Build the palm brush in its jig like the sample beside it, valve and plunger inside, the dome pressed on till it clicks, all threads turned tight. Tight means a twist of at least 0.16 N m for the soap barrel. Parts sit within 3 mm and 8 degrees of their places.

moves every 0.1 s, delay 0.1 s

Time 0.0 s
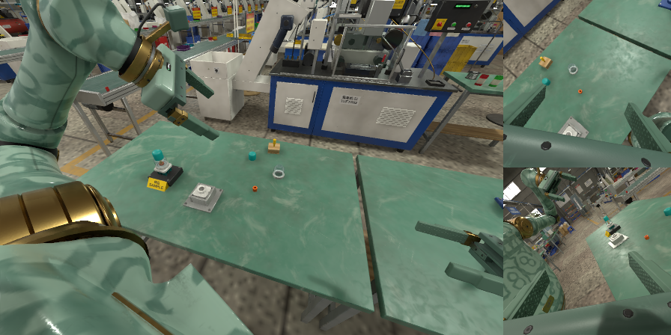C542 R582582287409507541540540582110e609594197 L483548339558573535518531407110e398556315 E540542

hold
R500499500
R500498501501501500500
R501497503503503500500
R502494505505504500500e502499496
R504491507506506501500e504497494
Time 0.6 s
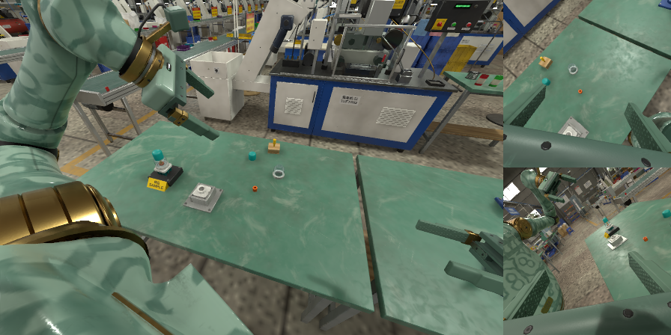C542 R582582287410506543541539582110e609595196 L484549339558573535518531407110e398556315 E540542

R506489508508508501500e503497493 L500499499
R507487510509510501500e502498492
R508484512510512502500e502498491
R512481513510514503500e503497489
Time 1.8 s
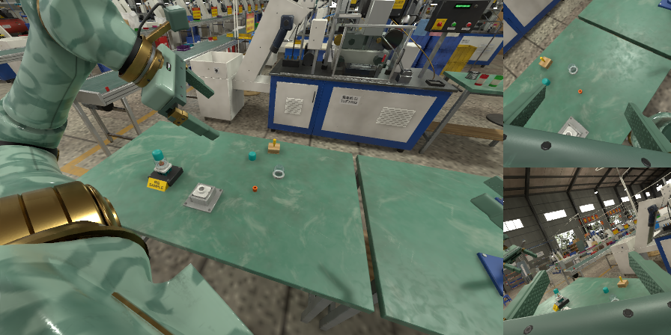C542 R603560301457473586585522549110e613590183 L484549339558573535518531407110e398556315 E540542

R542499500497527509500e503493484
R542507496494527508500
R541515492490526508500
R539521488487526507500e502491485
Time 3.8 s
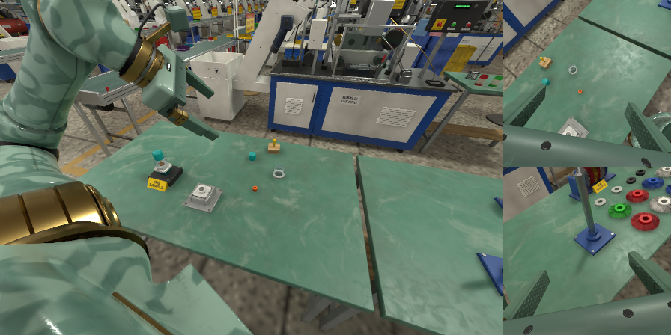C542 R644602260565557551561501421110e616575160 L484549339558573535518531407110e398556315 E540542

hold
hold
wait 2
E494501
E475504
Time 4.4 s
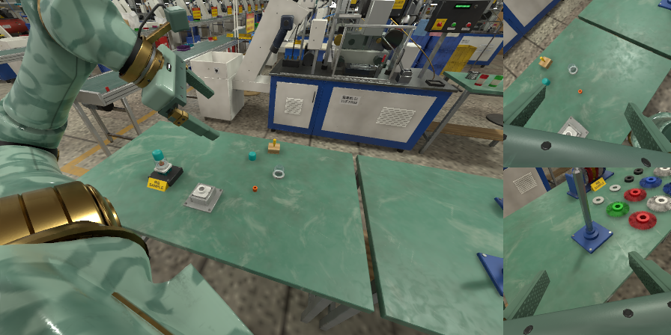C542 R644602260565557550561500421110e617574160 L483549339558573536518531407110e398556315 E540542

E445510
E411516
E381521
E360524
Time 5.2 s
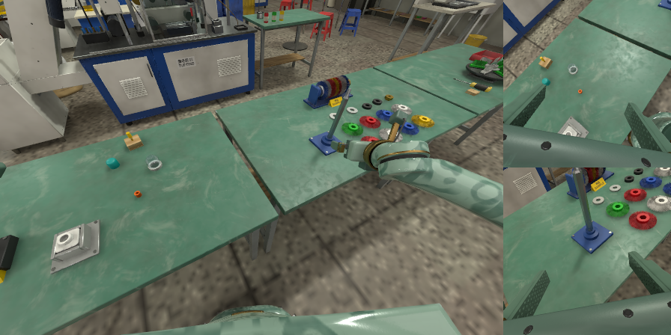C551 R571599356505557582600500494110e628571269 L406545287512573567582531452110e368552207 E491551

E434512
hold
hold
hold
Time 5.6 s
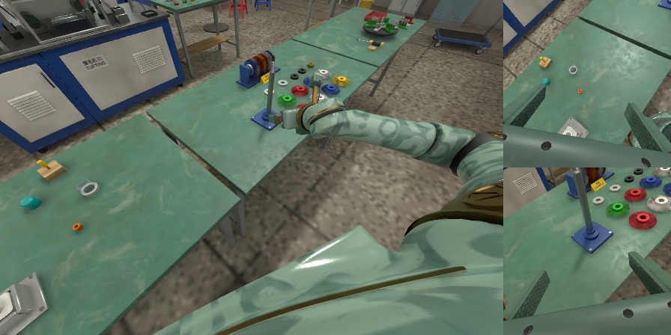C554 R532598370481557580597500523110e611570304 L394544257492573568592531478110e380551169 E475554

hold
hold
hold
R502508492499500499493
R504519484499500499478
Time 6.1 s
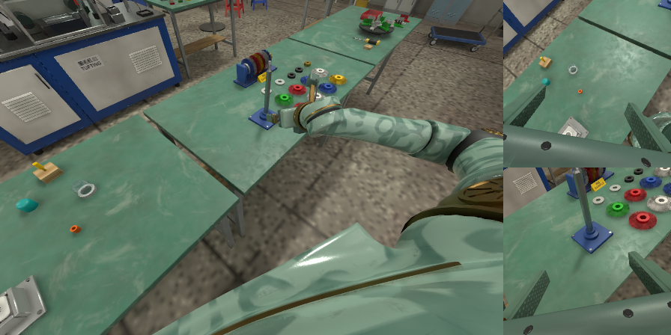C554 R531598370481557580597500523110e611570304 L393544256492573568592531478110e380551168 E474554

R507530475
R508538468499500500484
R509544463498500499500
R510547461498500499487
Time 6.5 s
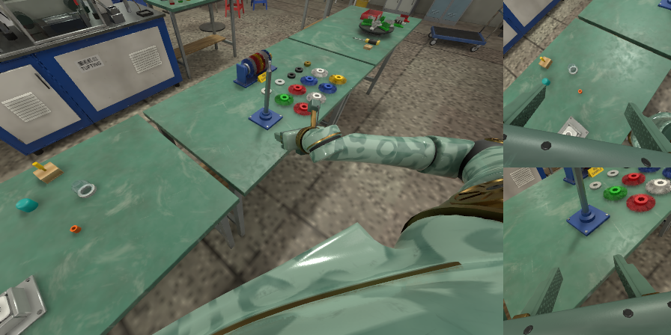C554 R534612359481559579597500523072e614571300 L393544256492573568592531478110e380551168 E474554

R509544463
R508539467498500500495
R506529476
R504519485
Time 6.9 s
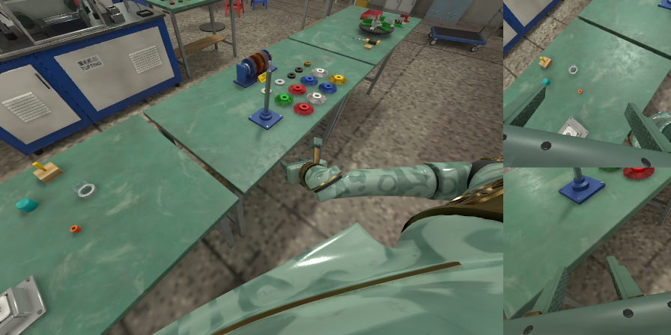C554 R537629344482561577597500523054e617576292 L393544256492573568592531478110e380551168 E474554

R502509492
hold
hold
hold
B500500502
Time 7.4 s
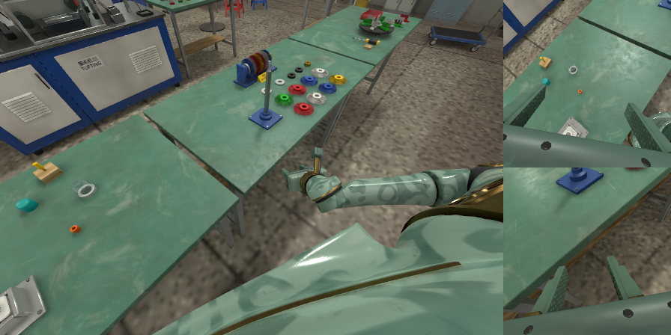C554 R538633341482561577597500523054e617578290 L393544256492573568592531478110e380551168 E474554

B501500508
B502501516
B503501525
B504502533
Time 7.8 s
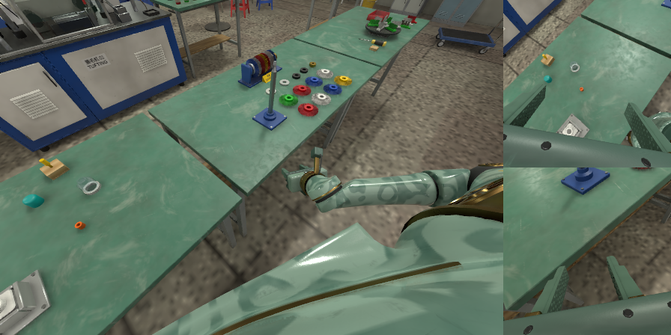C554 R538633341482561577597500523054e617577290 L393544256491573568592531478110e380551168 E474554

B505502541
B507502549
B507502556
B508503562
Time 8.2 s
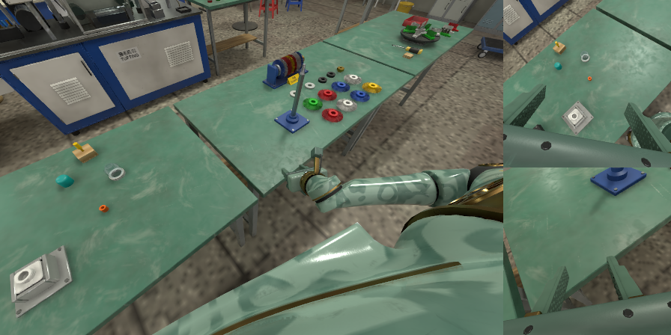C554 R538633341482561577597500523054e619577288 L393544256492573568592531478110e379551171 E474554

B508503567
B509504572
B510504576
B510504581
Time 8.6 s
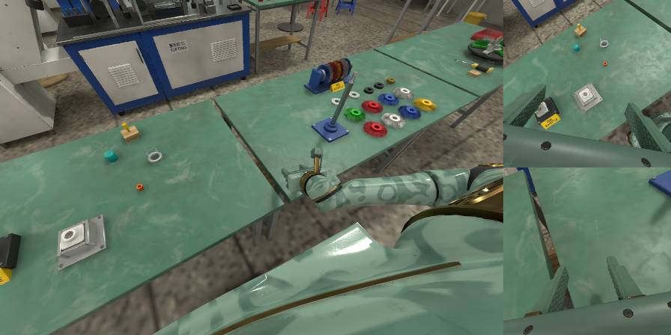C554 R538633341482561577597500523054e620578287 L393544256492573568592531478110e379551172 E474554

B510504583
B510504584
B511504585
B511504585
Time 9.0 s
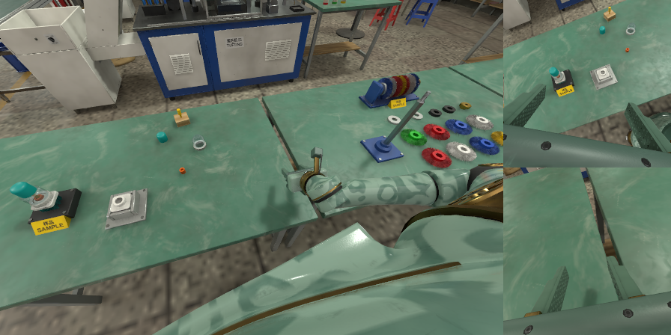C554 R538633341482561577597500523054e620578286 L393544256492573568592531478110e379551172 E474554

B511504584
B510504582
B510504579
B509504575
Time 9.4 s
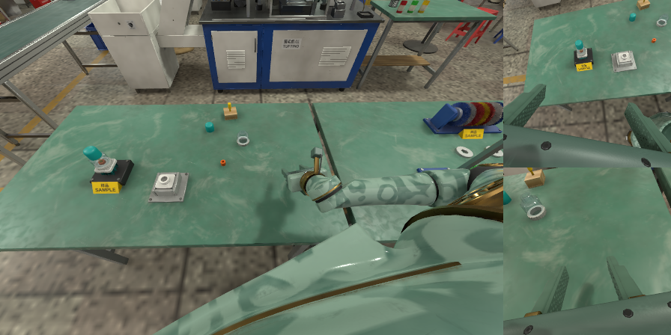C554 R538633341482561577597500523054e620578287 L393544256492573568592531478110e379551172 E474554

B509504571
B508503564
B507503558
B506502552
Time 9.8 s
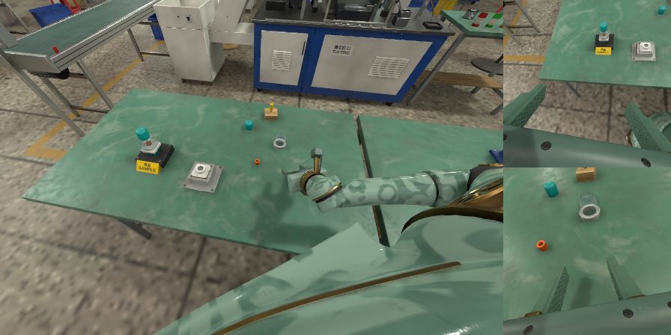C554 R538633341482561577597500523054e617578290 L393544256492573568592531478110e380551168 E474554

B506502545
B505502537
B504502529
B503501521
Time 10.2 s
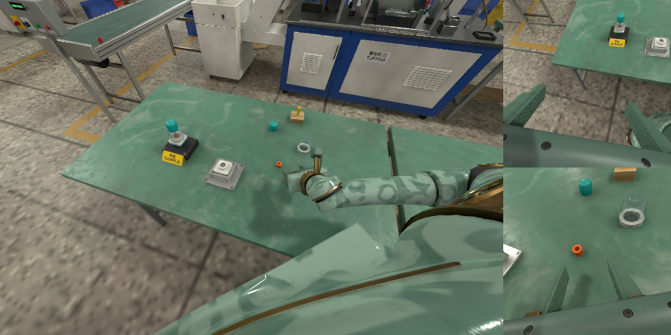C554 R538633341482561577597500523054e618578289 L393544256492573568592531478110e380551170 E474554

B502500512
hold
hold
hold
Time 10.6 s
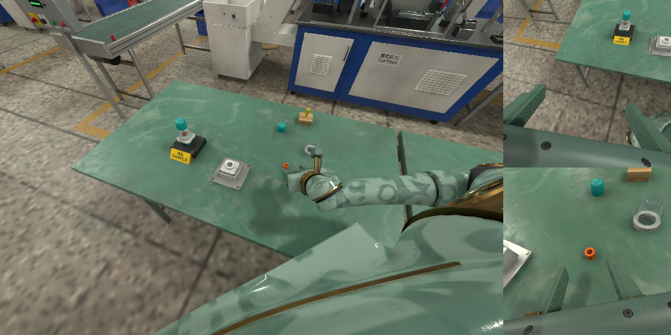C554 R538633341482561577597500523054e617578290 L393544256492573568592531478110e380551168 E474554

hold
hold
R499506510500500500494
R497513520500500500485
R496517526
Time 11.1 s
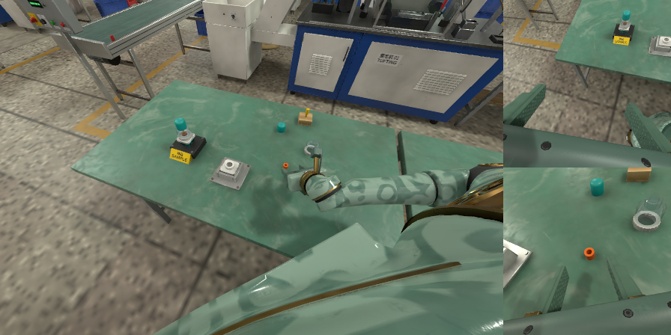C554 R538634343482561577597500523048e617578291 L393544256492573568592531478110e380551168 E474554

R496518526500501500495
R496515521
R497511515
R499505508
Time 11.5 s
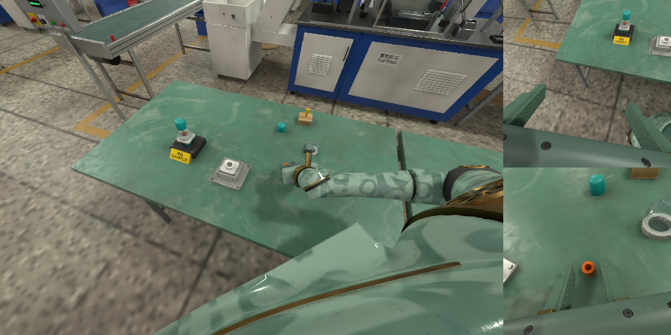C554 R536641353482561577597500522034e612583293 L393544256492573568592531478110e380551168 E474554

hold
R500500500
hold
R500500500500500500491
R500501500
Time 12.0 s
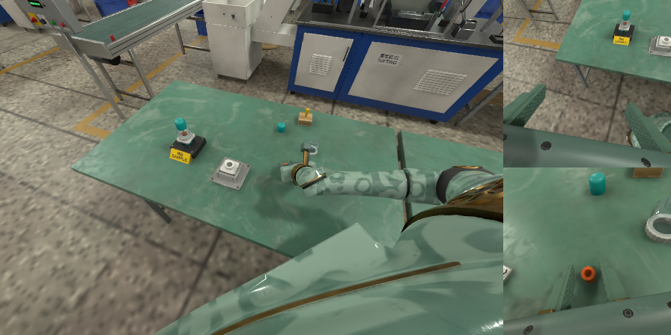C554 R536643355482561577597500522034e611584293 L393544256492573568592531478110e380551168 E474554

R500502501500500500481
hold
hold
hold
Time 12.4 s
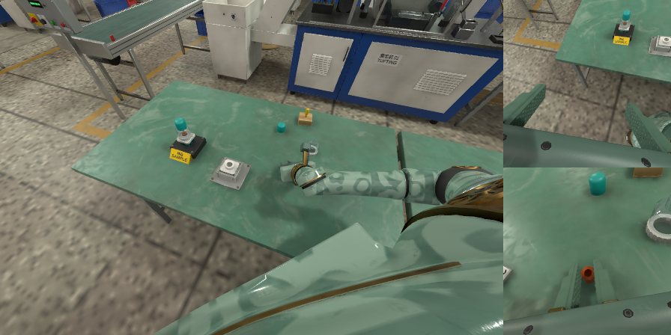C554 R536643356482561577597500522018e610584293 L393544256492573568592531478110e380551168 E474554

R500499500500500500492
R499490500
R496479500500499500500
R482475498500493500500
R464476496500487500500
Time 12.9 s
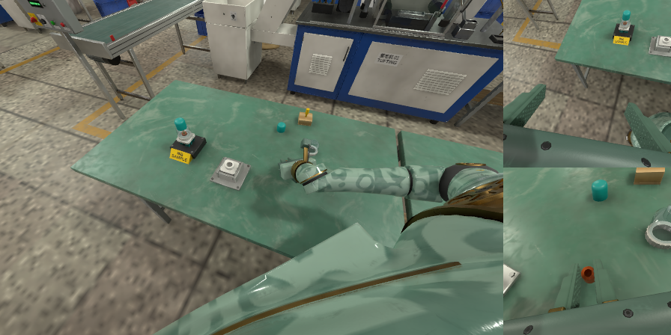C554 R532636355479561577597500526018e611582295 L393544256492573568592531478110e380551168 E474554

R450479494500482500500
R443482491500479501500
R445485489500480501500
R452487489500482501500
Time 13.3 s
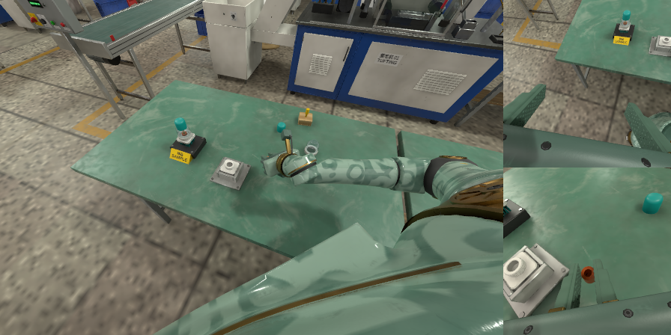C554 R513629353462561570588500548018e606583299 L393544256491573568592531478110e380551168 E474554

R465490492500487500500
R477493494500491500500
R489497497
hold
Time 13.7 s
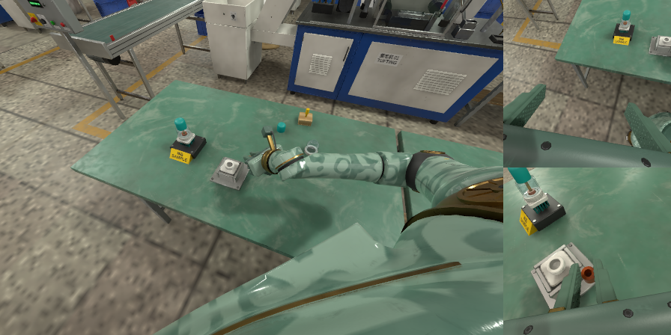C554 R500626349451561562578499563018e599585304 L393544256492573568592531478110e380551168 E474554

R500499499
hold
R498500500
R490501500
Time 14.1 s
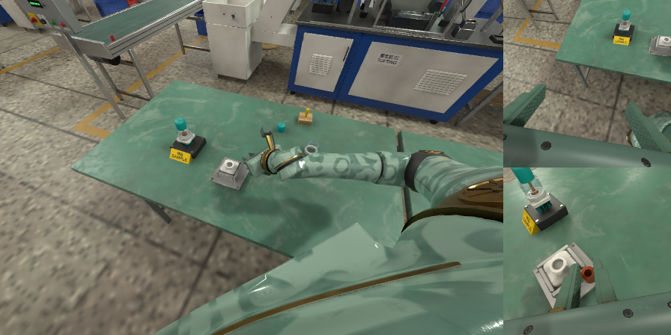C554 R499626349450561562578500563018e598585305 L393544256492573568592531478110e380551168 E474554

R480501499
R471501498
R467501497
R471501497
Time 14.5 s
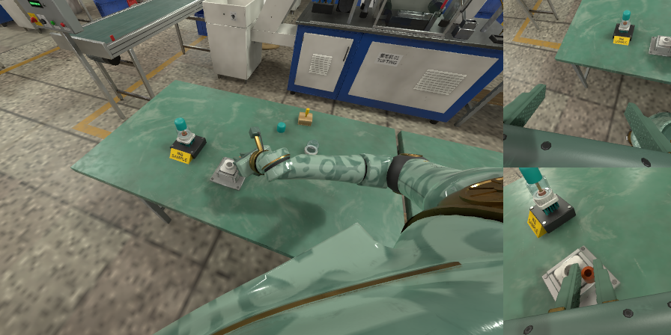C554 R490626349450561562578500563018e591589306 L393544256491573568592531478110e380551168 E474554

R480501498499499501500
R490500499
R497499499500500500500
hold
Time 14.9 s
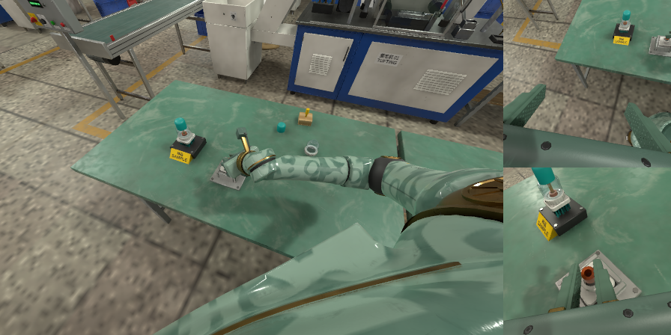C554 R482626348450561561577500563018e583593307 L393544256492573568592531478110e380551168 E474554

hold
R500500500
R501502500
R501505499
R501506499
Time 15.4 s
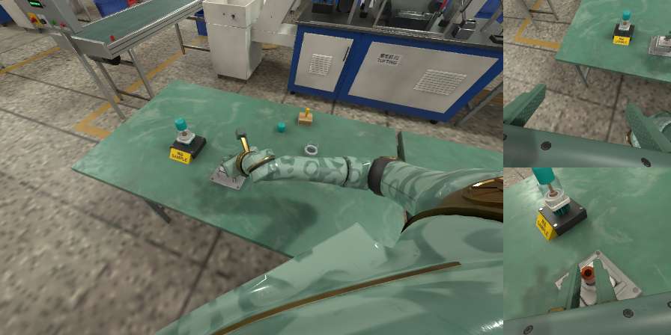C554 R483627348450561562578500563018e583593306 L393544256492573568592531478110e380551168 E474554

R500504500
R499504500
R500504500
R500504500
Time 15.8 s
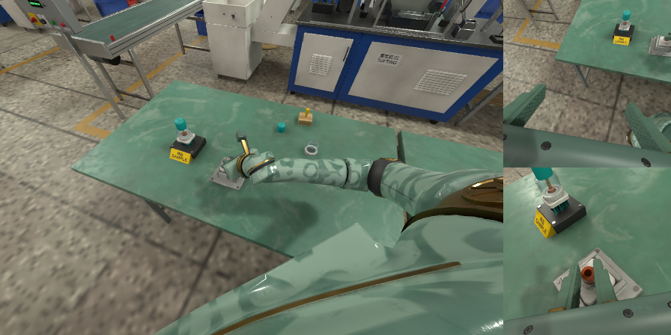C554 R482629348450561562578500563018e583593306 L393544256492573568592531478110e380551168 E474554

R501504500
R501504499
R501504499
R500504500
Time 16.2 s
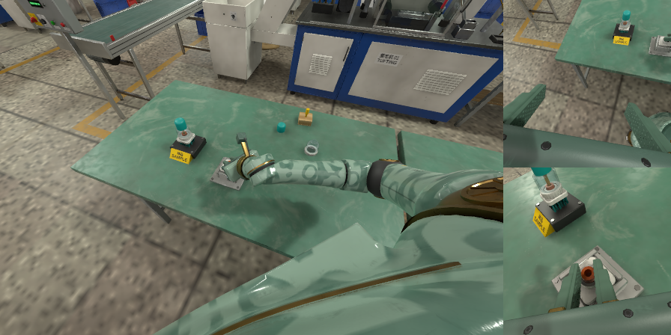C554 R483631348450561562578500563018e583594306 L393544256492573568592531478110e380551168 E474554

R500504500
R500505500
R500500500
hold
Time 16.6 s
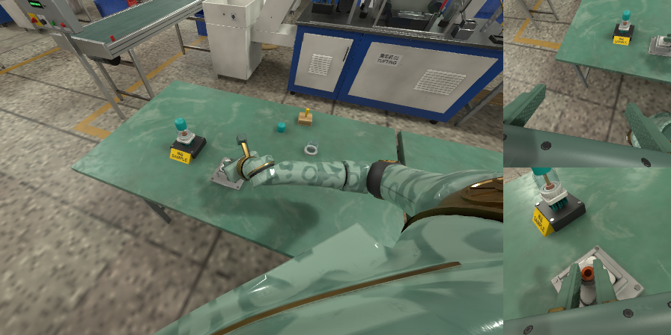C554 R482631348450560562578500563018e582594306 L393544256492573568592531478110e380551169 E474554

hold
hold
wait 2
R500500499500500500511
hold
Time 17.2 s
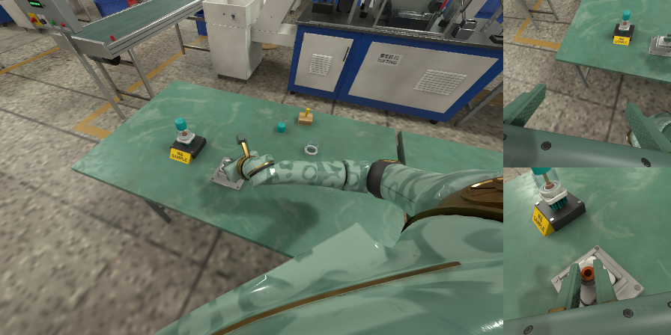C554 R483631348450561562578500563018e583594306 L393544256492573568592531478110e380551168 E474554

hold
hold
R502494498500500500520
R506485495
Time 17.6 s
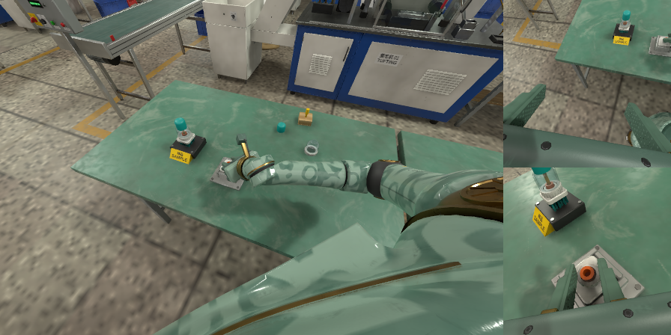C554 R482631348450561562578500563029e583594306 L393544256492573568592531478110e380551168 E474554

R516482498497502499508
R529487507492506498500
R541494516487510496505
R547500521484512495500
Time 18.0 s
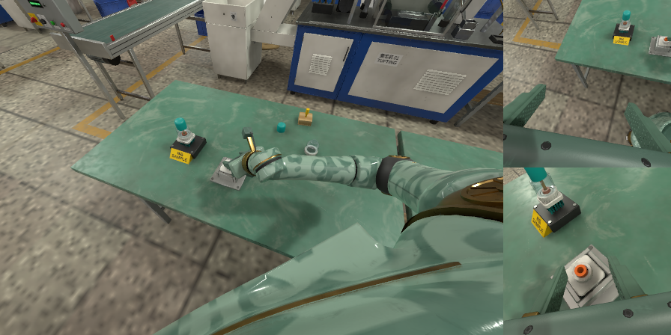C554 R489626348453565560580502560057e588590307 L393544256492573568592531478110e380551168 E474554

R551502523483513494505
R553502523482514494500
R554501522482514494504
R555502520482514494500
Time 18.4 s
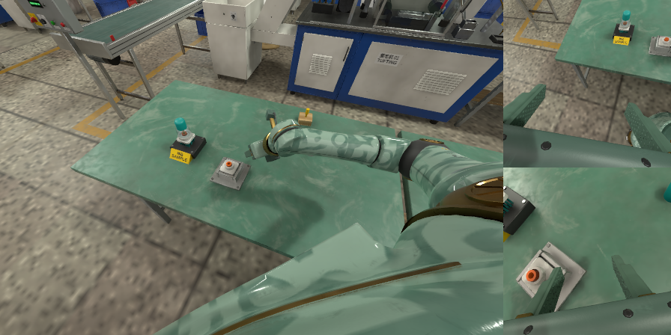C554 R510626357469581550590508543067e597580310 L393544256492573568592531478110e380551168 E474554

R556502518482513494505
R557501517482513494500
R556500515482514494505
R556501514482514493500
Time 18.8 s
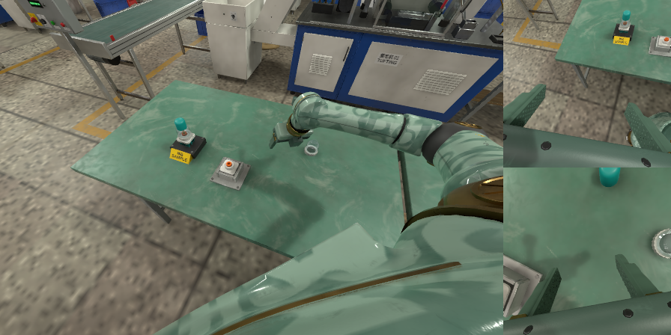C554 R534627365484594531597509523076e605570310 L393544256492573568592531478110e380551168 E474554

R553501513483513494503
R548500512485511495500
R538500510488509496500
R528500508491507496500
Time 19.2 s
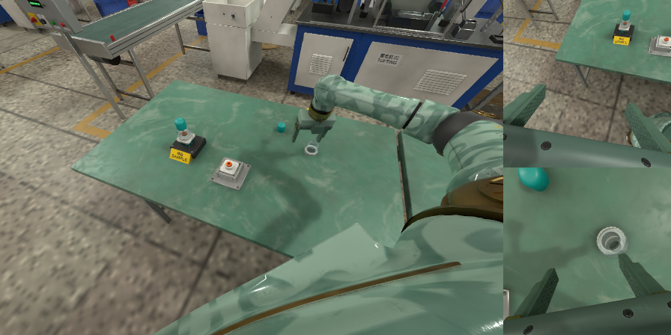C554 R556628371496600509600504502084e606565312 L393544256492573568592531478110e380551168 E474554

R516500505494504497500
hold
R501499500500500500503
hold
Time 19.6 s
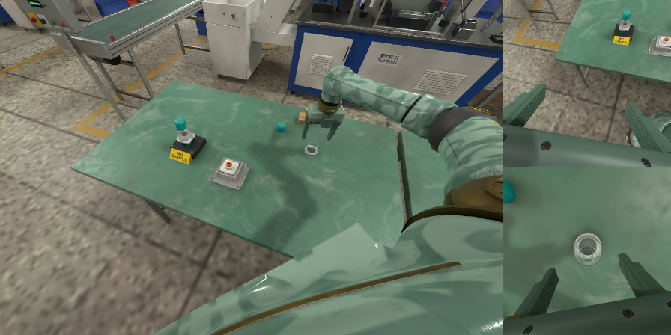C554 R564628373500600499600500496084e604564313 L393544256492573568592531478110e380551168 E474554

hold
hold
hold
R501511501500500500491
R502522503500500500483
